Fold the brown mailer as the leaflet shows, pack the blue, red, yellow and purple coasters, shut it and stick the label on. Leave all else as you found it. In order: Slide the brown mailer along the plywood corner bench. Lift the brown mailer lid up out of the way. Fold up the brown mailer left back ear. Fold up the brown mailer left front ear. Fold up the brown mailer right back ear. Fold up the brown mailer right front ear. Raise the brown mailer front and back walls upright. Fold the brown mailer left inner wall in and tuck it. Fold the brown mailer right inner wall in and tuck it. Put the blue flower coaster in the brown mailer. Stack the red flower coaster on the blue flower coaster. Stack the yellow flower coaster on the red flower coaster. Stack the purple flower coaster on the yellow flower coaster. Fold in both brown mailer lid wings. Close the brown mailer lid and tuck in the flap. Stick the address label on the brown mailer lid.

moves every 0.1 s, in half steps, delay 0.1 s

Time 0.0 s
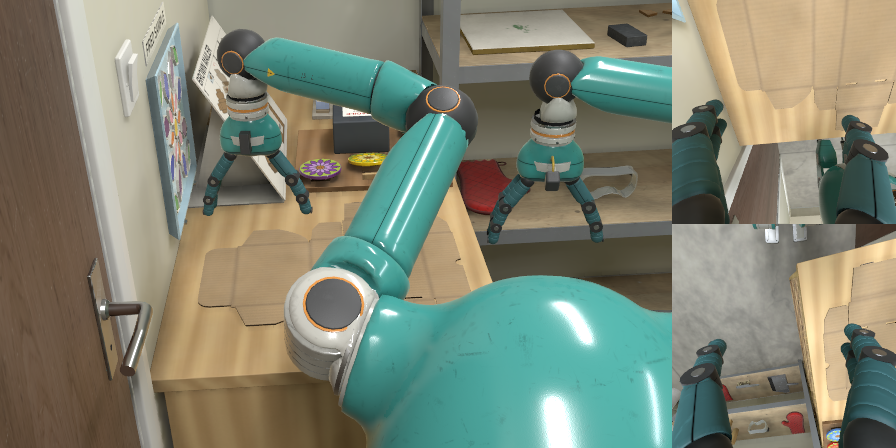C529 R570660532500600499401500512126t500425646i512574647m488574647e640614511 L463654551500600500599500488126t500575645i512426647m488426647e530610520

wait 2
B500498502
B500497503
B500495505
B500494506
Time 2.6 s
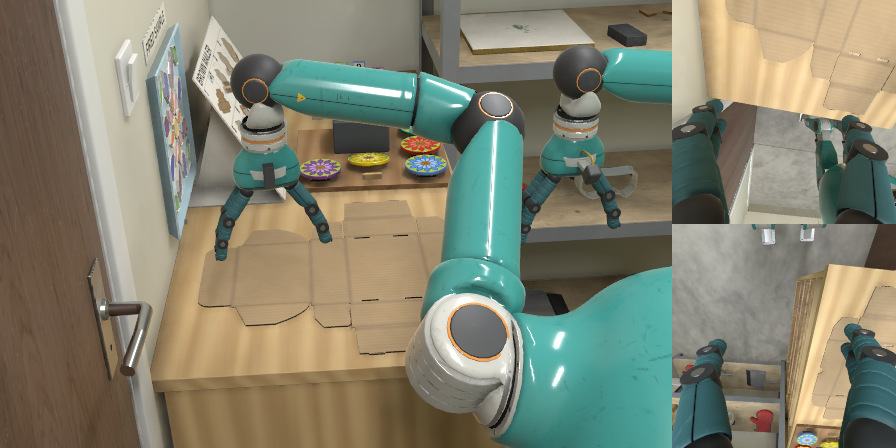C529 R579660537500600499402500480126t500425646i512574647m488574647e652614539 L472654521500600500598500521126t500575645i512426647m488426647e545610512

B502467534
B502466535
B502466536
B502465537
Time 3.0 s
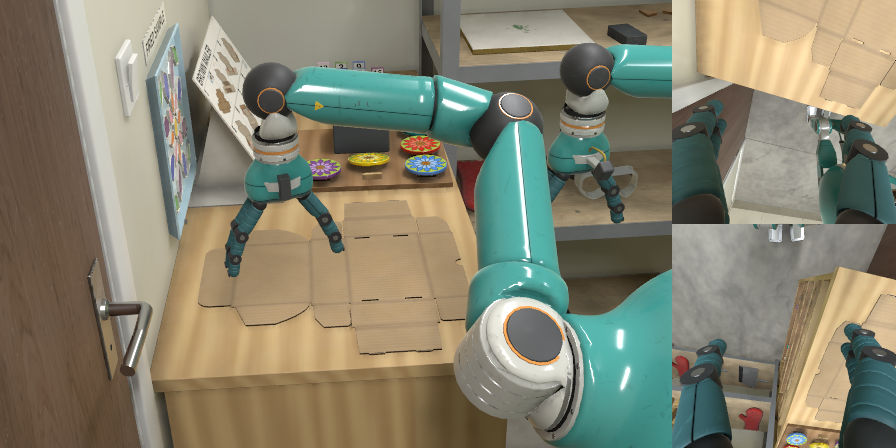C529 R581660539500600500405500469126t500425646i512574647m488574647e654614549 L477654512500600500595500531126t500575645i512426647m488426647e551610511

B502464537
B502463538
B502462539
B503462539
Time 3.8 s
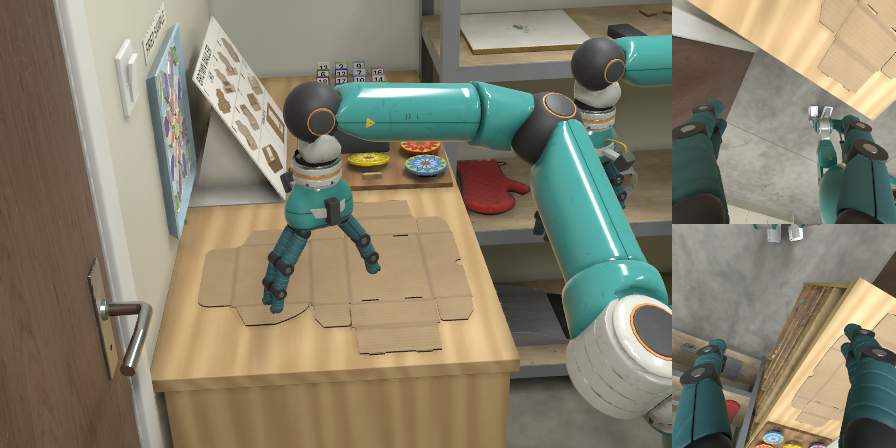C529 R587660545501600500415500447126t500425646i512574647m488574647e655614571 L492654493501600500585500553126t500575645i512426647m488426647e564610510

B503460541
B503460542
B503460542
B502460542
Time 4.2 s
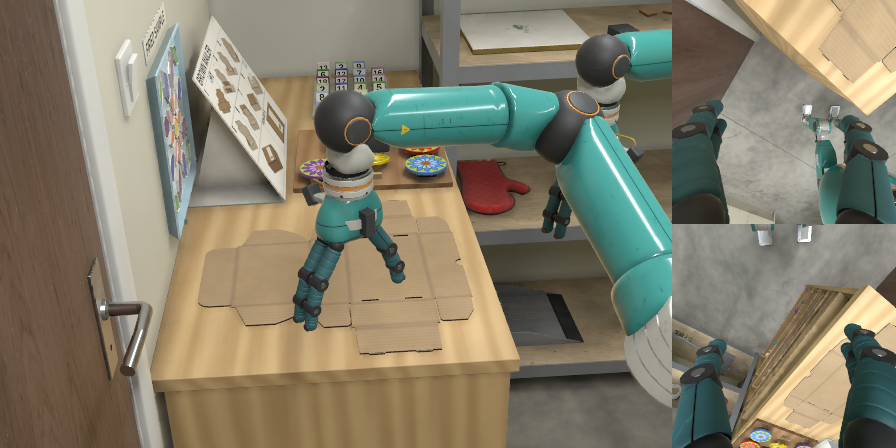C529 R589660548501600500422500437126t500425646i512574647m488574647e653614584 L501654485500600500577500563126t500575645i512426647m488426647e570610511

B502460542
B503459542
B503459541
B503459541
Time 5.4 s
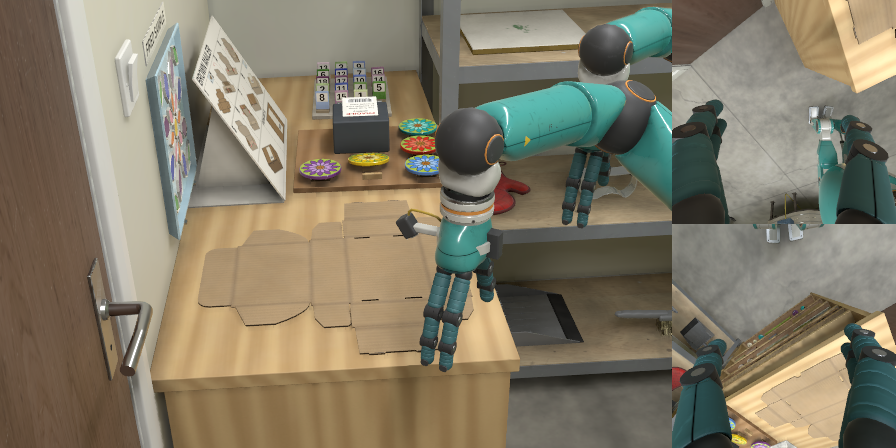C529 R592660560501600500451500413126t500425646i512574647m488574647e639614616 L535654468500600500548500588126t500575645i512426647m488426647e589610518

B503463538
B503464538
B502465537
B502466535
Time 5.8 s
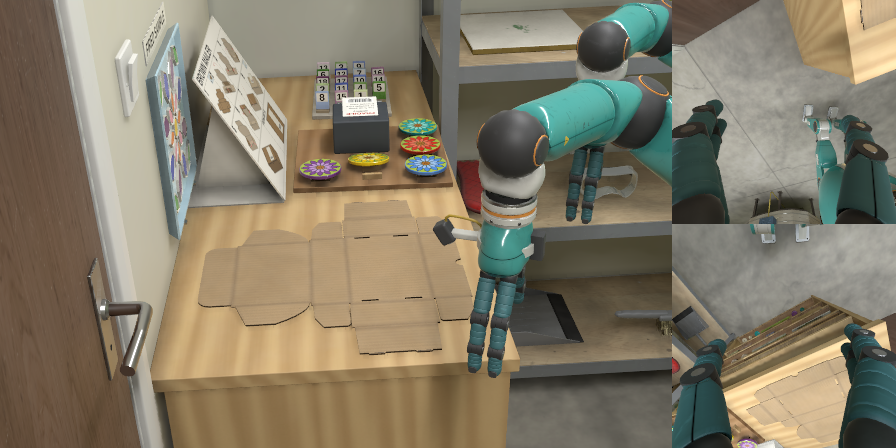C529 R592660563501600500462500408126t500425646i512574647m488574647e632614625 L545654466500600500538500593126t500575645i512426647m488426647e594610522

B502466535
B502467534
B502468533
B501469532
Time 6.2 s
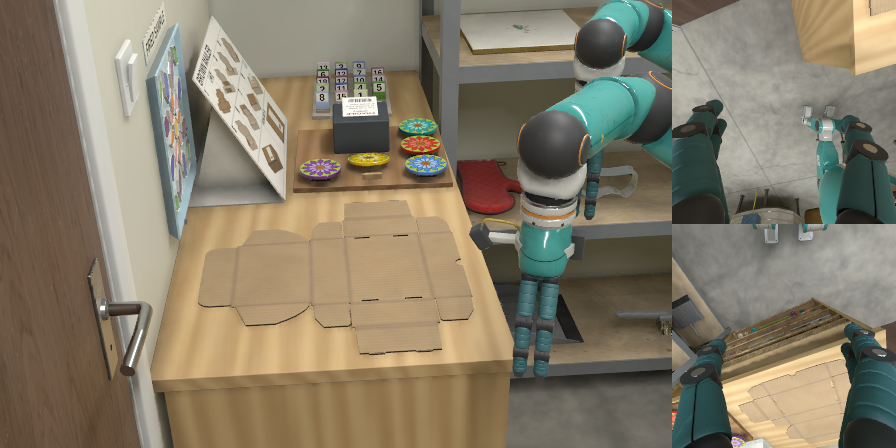C529 R592660567501600500472500404126t500425646i512574647m488574647e625614632 L556654465500600500528500596126t500575645i512426647m488426647e598610526

B501470531
B502471530
B502472528
B501474527
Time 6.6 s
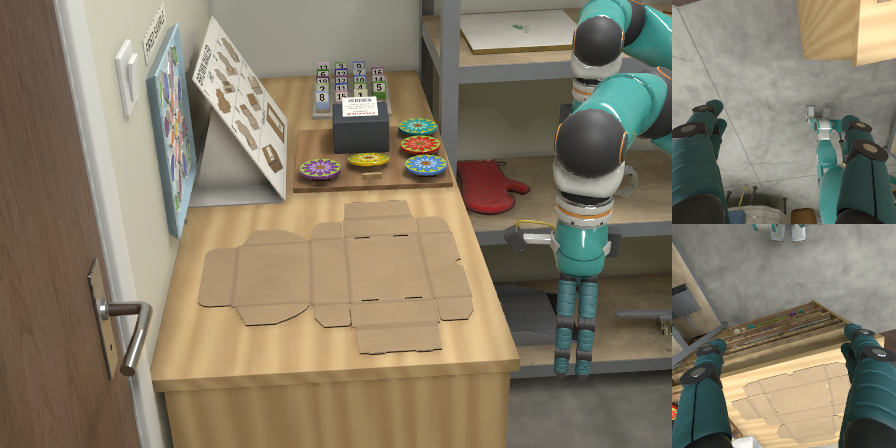C529 R591660570501600500481500402126t500425646i512574647m488574647e618614638 L565654465500600500519500598126t500575645i512426647m488426647e601610529

B501475526
B501476525
B501477524
B501478523
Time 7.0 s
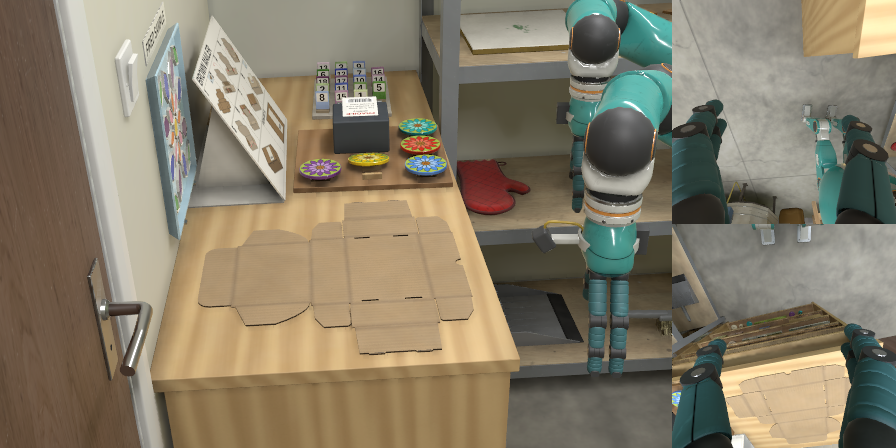C529 R591660572501600500488500401126t500425646i512574647m488574647e612614642 L572654466500600500511500599126t500575645i512426647m488426647e604610532

B501479521
B501481519
B501483518
B501484517
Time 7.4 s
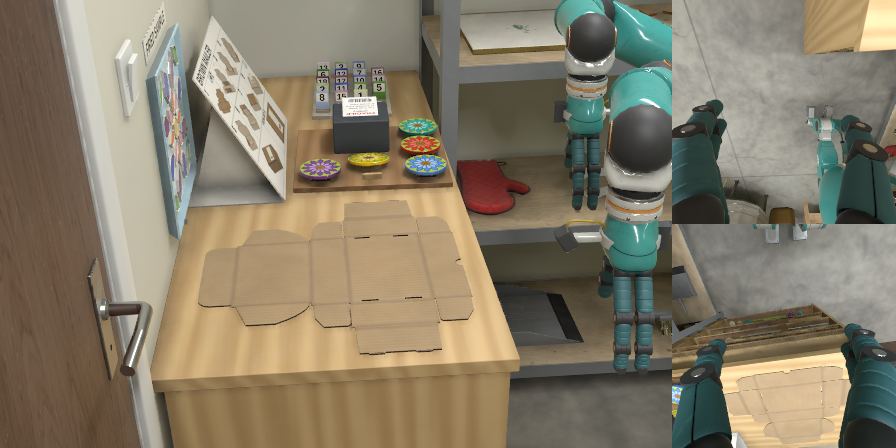C529 R590660574501600500494500400126t500425646i512574647m488574647e607614645 L578654467500600500505500600126t500575645i512426647m488426647e605610535

B501485516
B500486514
B500488512
B500490510
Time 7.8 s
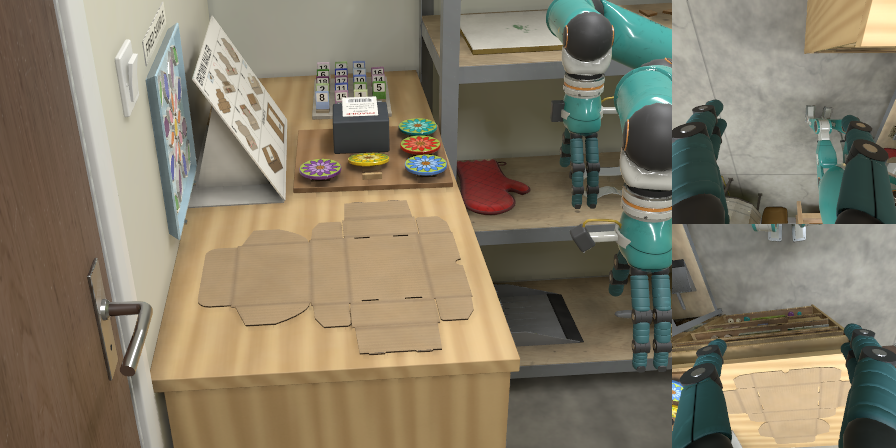C529 R590660575501600500499500400126t500425646i512574647m488574647e604614647 L583654467500600500501500600126t500575645i512426647m488426647e607610537

B501491509
B501492508
B500494507
B500496505
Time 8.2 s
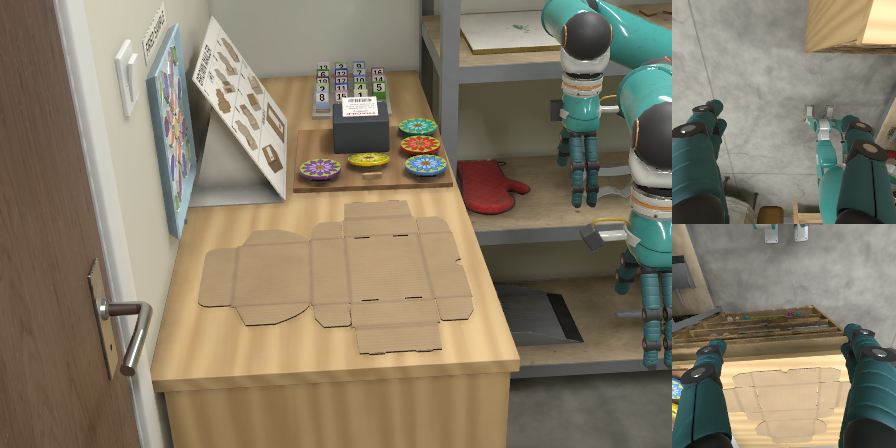C529 R589660576501600500501500400126t500425646i512574647m488574647e602614648 L585654468500600500498500600126t500575645i512426647m488426647e607610538

B500497503
hold
hold
hold
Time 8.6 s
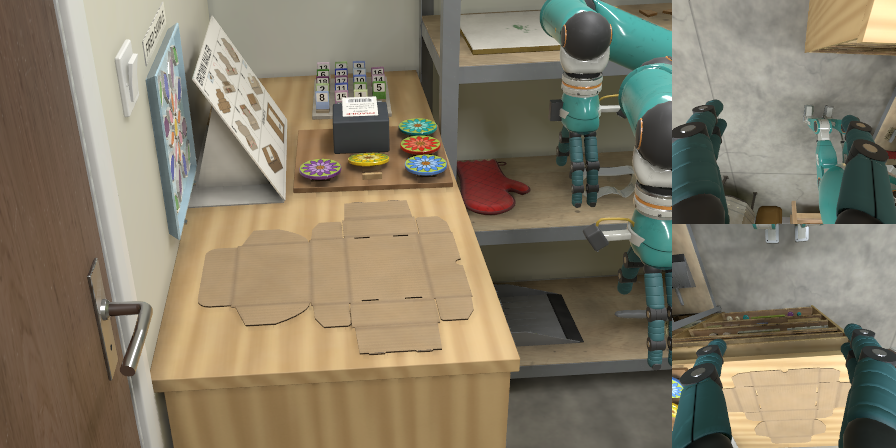C529 R589660576501600500502500400126t500425646i512574647m488574647e601614648 L585654468500600500498500600126t500575645i512426647m488426647e607610539

R460508523500500507500t500501500i500499500m500499500 Lt500498500i500502500m500502500
R418514547499500516500t500509500i500491500m500491500 Lt500497501i500502501m500502501
R401518558498500517500t500512500i500488500m500488500 Lt500489504i500509503m500509503
R402518557499500518500t500511500i500489500m500489500e508516537 Lt500494500i500507500m500507500
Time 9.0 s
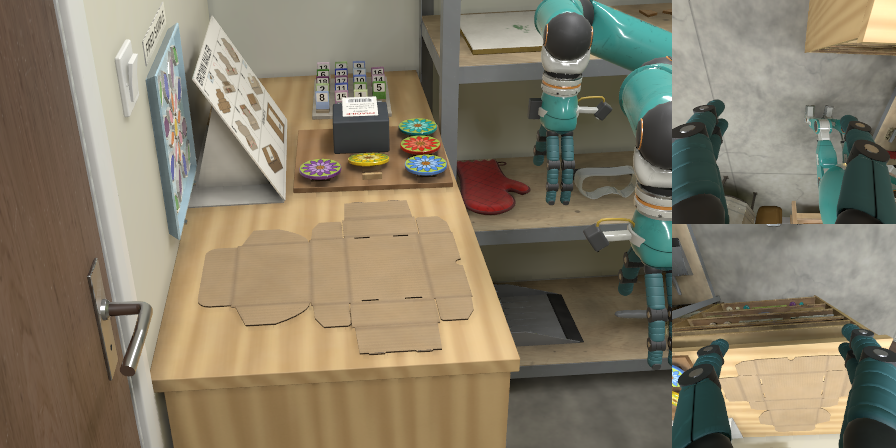C529 R575663584492600500502500400116t500433646i512566647m488566647e602617655 L585654468500600500498500600126t500571647i512429647m488429647e607610539

R403518554499500518500t500508499i500490499m500490499e507512530 Lt500494500i500501500m500501500
R403516554499500518500t500507500i500489500m500489500e507516530 Lt500496500i500502500m500502500
R402518557501502517500t500506500i500489500m500489500e505516524 Lt500499499i500502499m500502499
R404518556499500518500t500506500i500488500m500488500 Lt500493499i500509499m500509499
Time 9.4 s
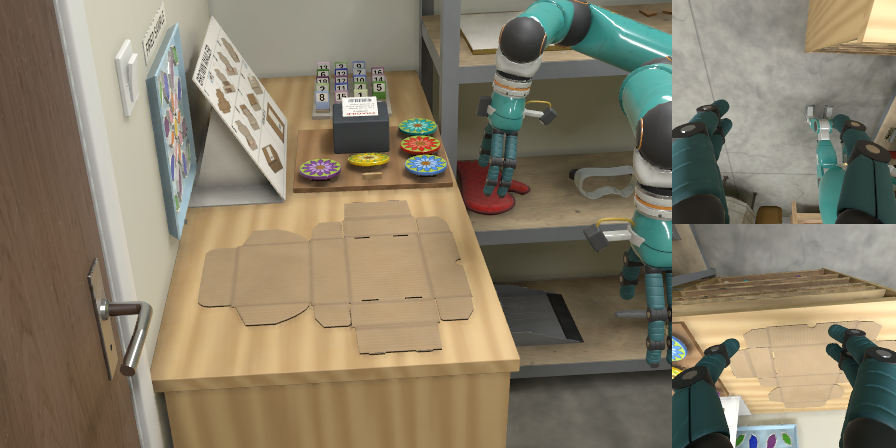C529 R556666595481598499502500400096t500441646i512554647m488554647e603620660 L585654468500600500498500600115t500565647i512433648m488433648e607610539

R404516556500500520500t500507500i500489500m500489500 Lt500493498i500508498m500508498
R404518556500500520500t500508500i500489500m500489500 Lt500492499i500509499m500509499
R403518554499500518500t500508500i500489500m500489500 Lt500494499i500510499m500510499
R403518554499500518500t500508500i500488500m500488500 Lt500495500i500508500m500508500
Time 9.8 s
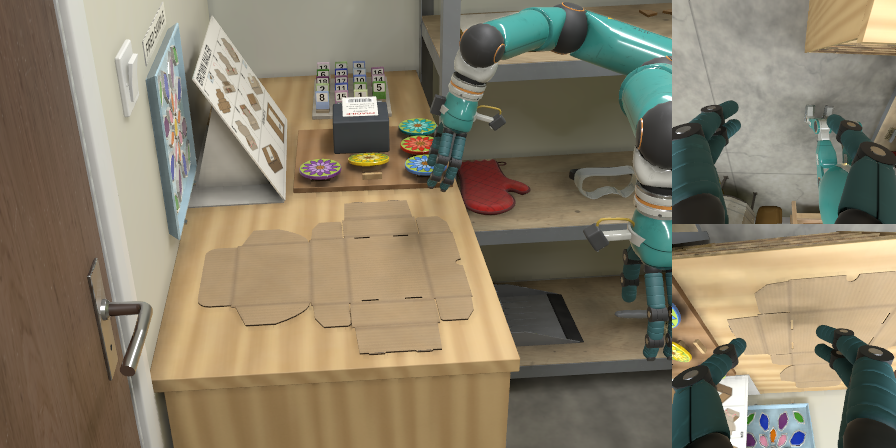C529 R532671610467594499502500400072t500451646i512540647m488540647e603626663 L585654468500600500498500600094t500556646i512445646m488445646e607610539

R403518554499500518500t500509500i500488500m500488500e496516498 Lt500495500
R404518553499500518500t500509500i500488500m500488500 Lt500494500i500506500m500506500
R403516551500502520500t500510500i500489500m500489500 Lt500493500i500506500m500506500
R402518552500502520500t500512500 Lt500492500i500509500m500509500
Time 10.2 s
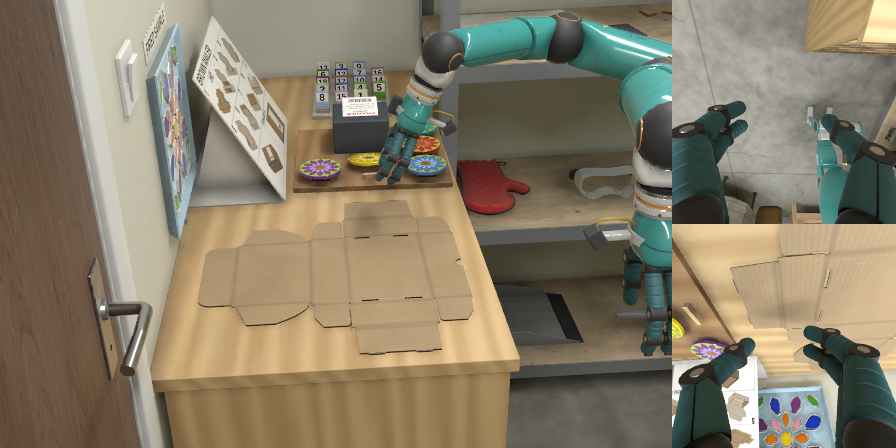C529 R510675622455589500501500400048t500461646i512526647m488526647e601630661 L585654468500600500498500600079t500549646i512453646m488453646e607610539

R402518552497500520500t500512500i500489500m500489500 Lt500492500i500506500m500506500
R409518549499500518500t500513500i500494500m500494500 Lt500493500i500505500m500505500
R445512530500500513500t500513500i500494500m500494500 Lt500503500i500502500m500502500
R480502507t500504499i500498499m500498499 Lt500495500i500510500m500510500
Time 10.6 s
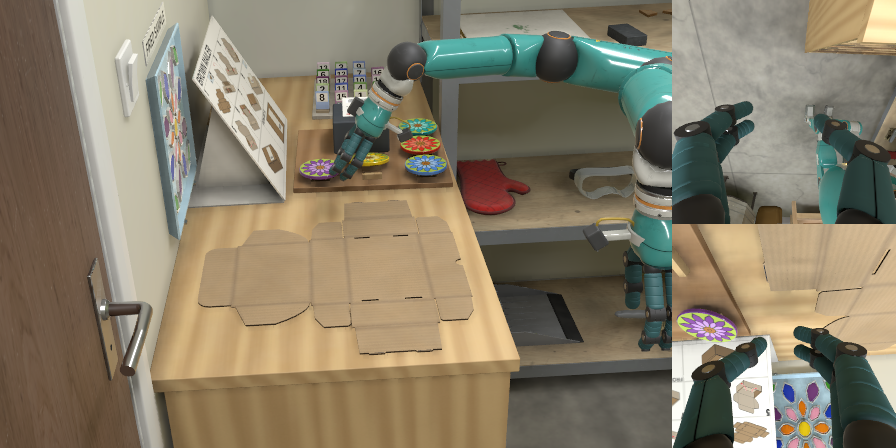C529 R493678633445583499501500400024t500476646i512518647m488518647e597636653 L585654468500600500498500600066t500542646i512459646m488459646e607610539

Rt500506498i500492498m500492498 Lt500497500i500503500m500503500
Rt500504500i500498500m500498500 Lt500492499i500504500m500504500
Rt500506499i500497499m500497499 Lt500499500i500498500m500498500
Rt500511496i500493497m500493497
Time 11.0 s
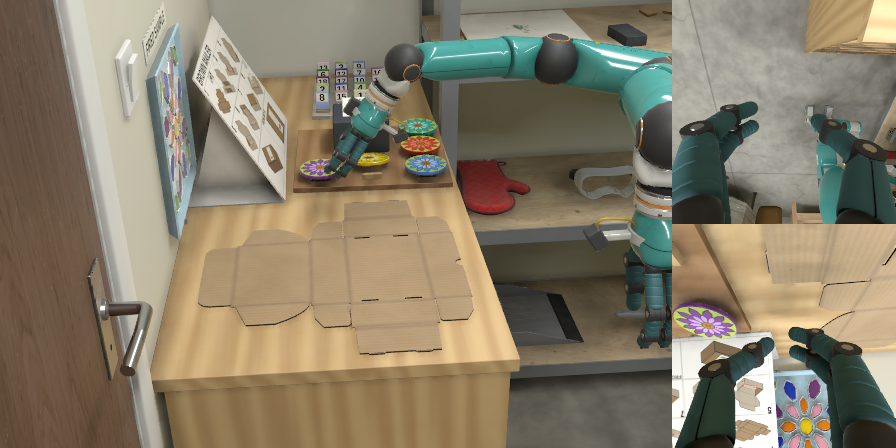C529 R492678633444583499501500400014t500482645i512513646m488513646e597636653 L585654468500600500498500600057t500538645i512464646m488464646e607610539

R499500498t500501500i500501500m500501500
R498500497t500503499i500498500m500498500
Rt500496502i500505502m500505502
Rt500498502
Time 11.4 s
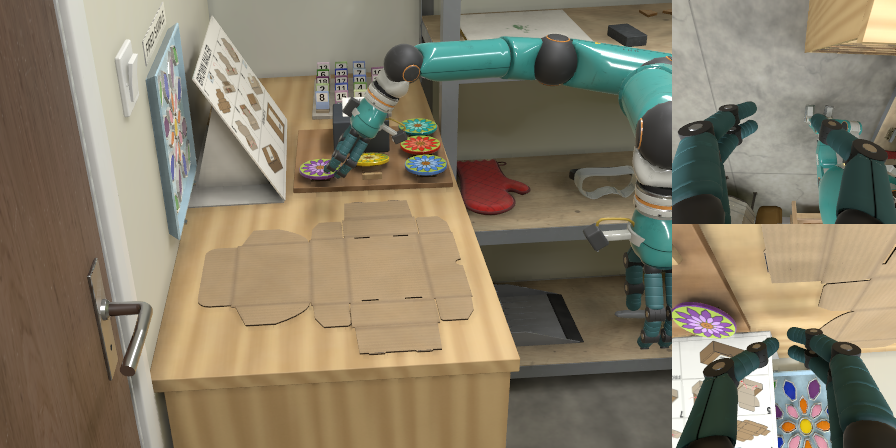C529 R492678632444583499502500400008t500486644i512512645m488512645e597636653 L585654468500600500498500600060t500539646i512462646m488462646e607610539

hold
hold
hold
L497500500
L493500498500500503500
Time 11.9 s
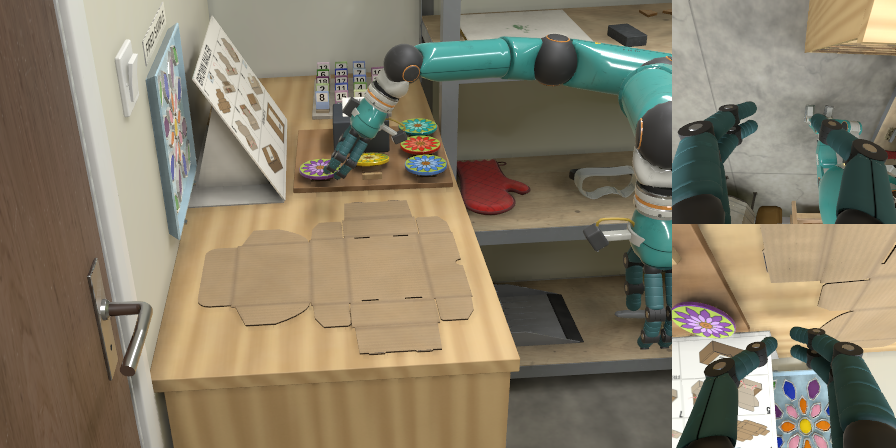C529 R492678632444583499501500400013t500484646i512515646m488515646e597636653 L585654468500600500498500600060t500539646i512462646m488462646e607610539

L491498494498498507500e496510501
L487496492497498510500e494512499
L481496492496498511500e493512498
L477494490494498512500e493514498
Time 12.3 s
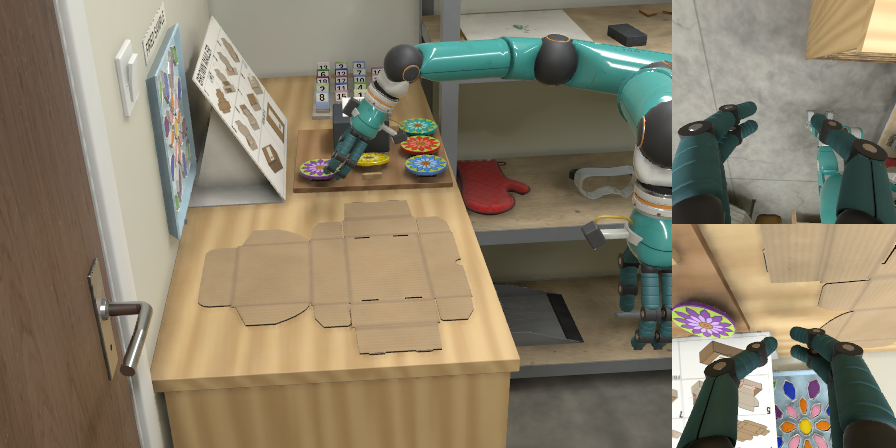C529 R492678632444583499501500400013t500484646i512515646m488515646e597636653 L583653467495600499497501600060t500539646i512462646m488462646e607611538

L473494488494498515500e492516496
L469492486493498518500e489522496
L466486485492498519500e488524494
L463484485491498522500e489526496
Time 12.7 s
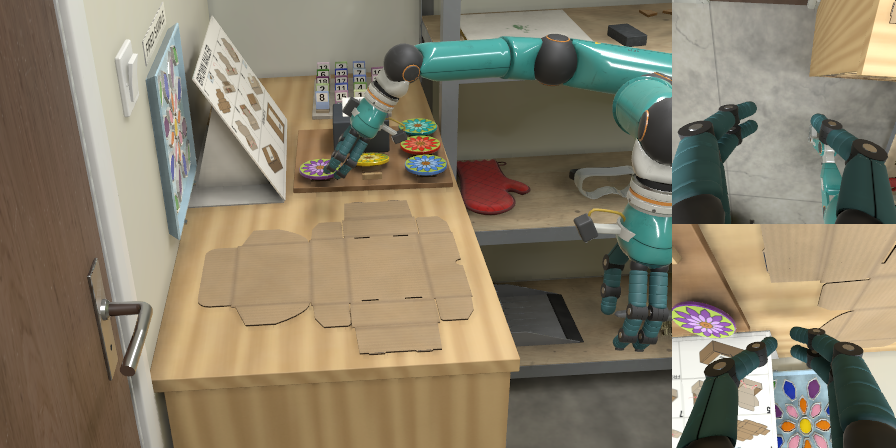C529 R492678632444583499501500400013t500484646i512515646m488515646e597636653 L575651463482598493494506600060t500539646i512462646m488462646e604616537

L458482484488500524500e489528496
L455478484487502525500e488530494
L450472488488504527500e487536492
L448468492486506528500e488538494
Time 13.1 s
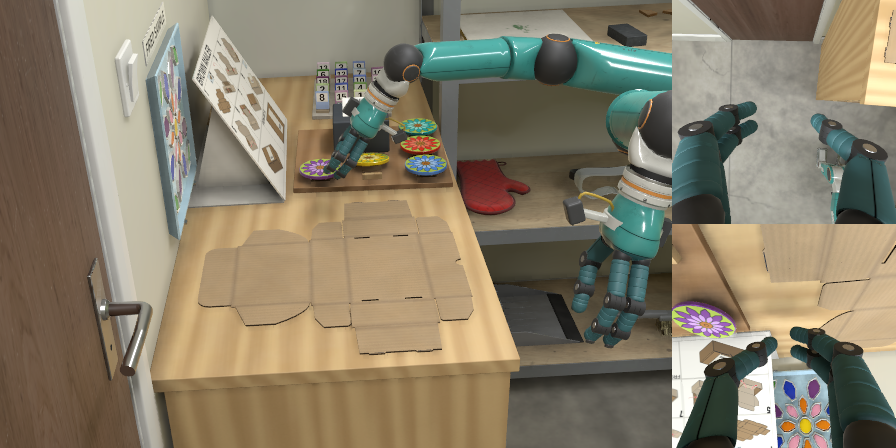C529 R492678632444583499501500400013t500484646i512515646m488515646e597636653 L564646460464592484493514599060t500539646i512462646m488462646e601623536

L445464494483508528500e489540496
L443458501480512530500e488542494
Re500500500 L440458508481516532500e490546493
L439456516480518530500e490550490
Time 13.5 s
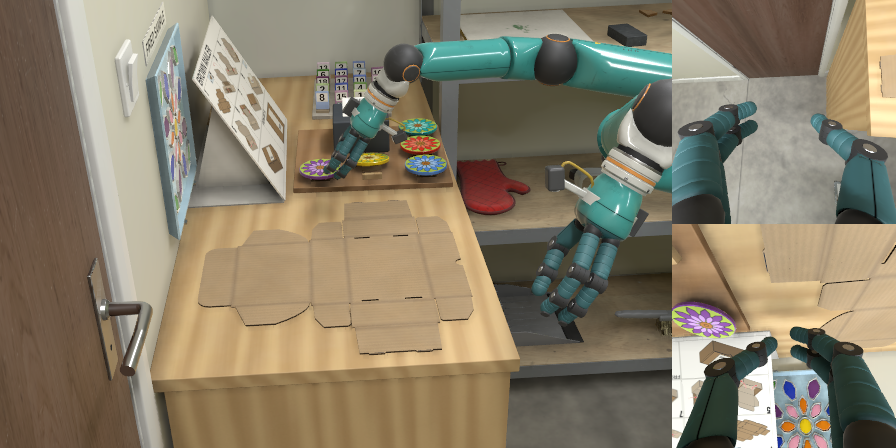C529 R492678632444583499501500400013t500484646i512515646m488515646e597636653 L551637460443579477498526596060t500539646i512462646m488462646e599632534

L439456529479522529500e492552493
L437454543479526529500e494552492
L437458556479530529500e496554491
L439464572478534527500e498558494
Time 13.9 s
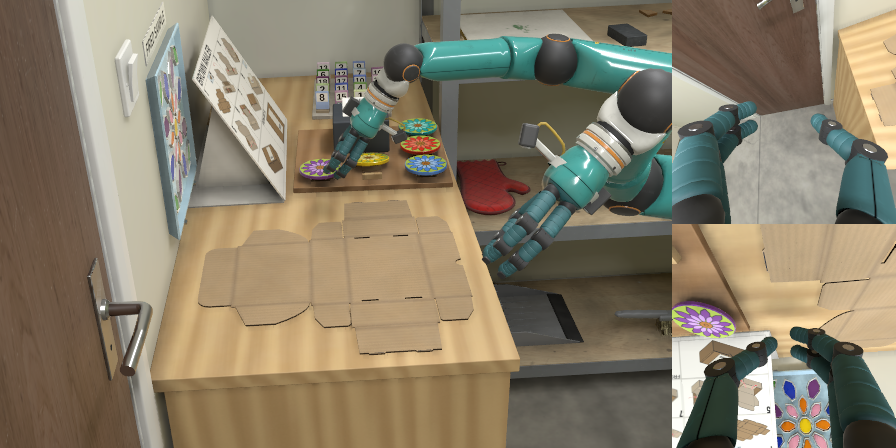C529 R492678632444583499501500400013t500484646i512515646m488515646e597636653 L537627469424561478508542590060t500539646i512462646m488462646e597644532

L443472586478540524500e499558488
L448482603480544520500e502562489
L453494616482548519500e504562489
L462508632482552516500e507564490
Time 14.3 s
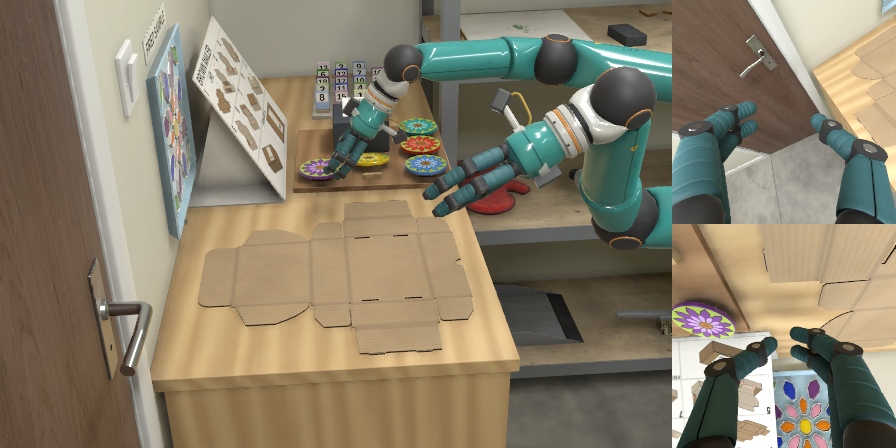C529 R492678632444583499501500400013t500484646i512515646m488515646e597636653 L525622491411546497527558577060t500539646i512462646m488462646e598657530

L473522643483554511500e510564487
L482530642482556509500e511560482
L481518617474554515500e505552461
L469488569462544529500e497534427
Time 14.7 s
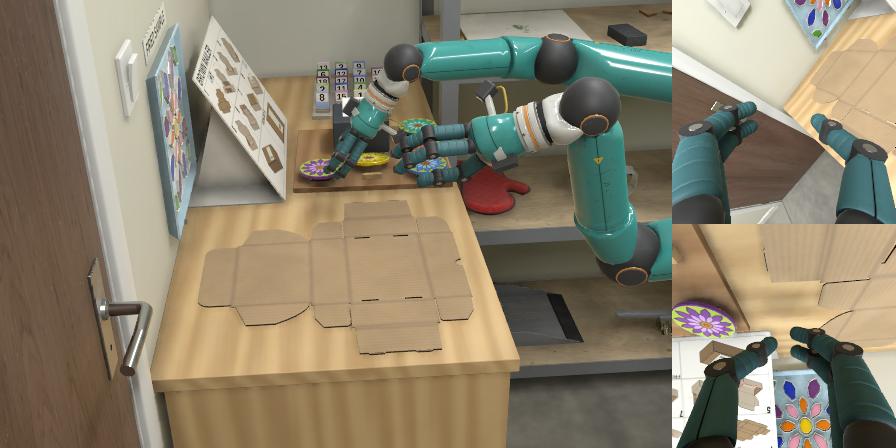C529 R492678632444583499501500400013t500484646i512515646m488515646e597636653 L520627522412540525548572550060t500539646i512462646m488462646e600670525

L458470527455534540500e494514399
L456474508453530538500e498504388
L458494504457528533500e504500389
L462512519458532527500e508492401
